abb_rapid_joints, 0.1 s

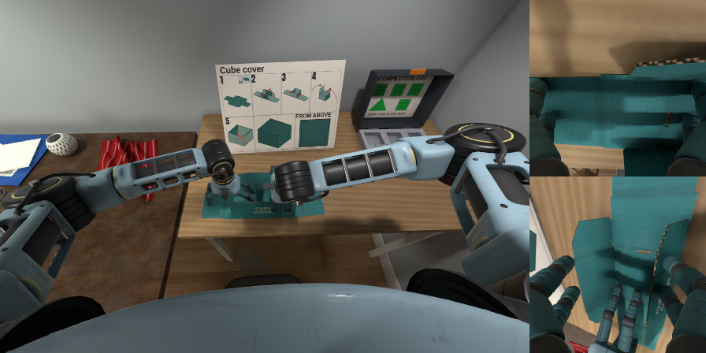R joints 75 36 -101 128 -136 84 101, 392 -66 81, 41 3 -91, -91 6 -41, 88, tips 19 -51 131, 19 53 131, -19 53 131, -19 -51 131. L joints 59 33 -85 102 -119 85 -21, 412 90 7, 1 2 -100, -2 -100 -2, 112, tips 19 78 123, 19 -76 125, -19 -75 125, -19 78 123. Torso joints 670. Base. Head -4 58. Camera 121 -5 596, 53 -4 -85, -7 -100 0
T_ROB_R: MoveAbsJ [75.4,35.8,-101.0,128.3,-136.3,83.6,101.0], vmax, fine, tool0;
T_ROB_R: g_MoveTo 87.9;
T_ROB_R: Set_thumb [18.7,-51.2,131.4];
T_ROB_R: Set_index [18.6,52.8,131.0];
T_ROB_R: Set_middle [-18.6,53.4,131.0];
T_ROB_R: Set_ring [-18.6,-51.2,131.4];
T_ROB_L: MoveAbsJ [58.7,32.8,-84.8,102.4,-119.0,84.7,-21.3], vmax, fine, tool0;
T_ROB_L: g_MoveTo 111.7;
T_ROB_L: Set_thumb [19.0,78.1,123.4];
T_ROB_L: Set_index [18.6,-75.9,125.1];
T_ROB_L: Set_middle [-18.6,-75.5,125.0];
T_ROB_L: Set_ring [-18.6,78.4,123.3];
Set_torso [670.0];
Set_base [0.0,0.0,0.0];
Set_head [-4.0,58.0];

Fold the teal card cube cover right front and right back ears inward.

T_ROB_R: MoveAbsJ [75.8,41.4,-99.5,128.6,-131.6,79.3,96.0], vmax, fine, tool0;
T_ROB_R: g_MoveTo 99.2;
T_ROB_R: Set_thumb [18.7,-57.9,131.4];
T_ROB_R: Set_index [18.6,59.5,131.0];
T_ROB_R: Set_middle [-18.6,59.2,131.1];
T_ROB_R: Set_ring [-18.6,-58.3,131.4];
T_ROB_L: MoveAbsJ [58.6,32.3,-85.4,101.8,-119.5,85.0,-21.3], vmax, fine, tool0;
T_ROB_L: Set_thumb [19.1,74.1,125.9];
T_ROB_L: Set_index [18.6,-71.4,127.1];
T_ROB_L: Set_middle [-18.6,-72.0,127.0];
T_ROB_L: Set_ring [-18.6,71.9,126.8];
Set_base [0.2,-0.1,0.0];
Set_head [-3.9,57.9];
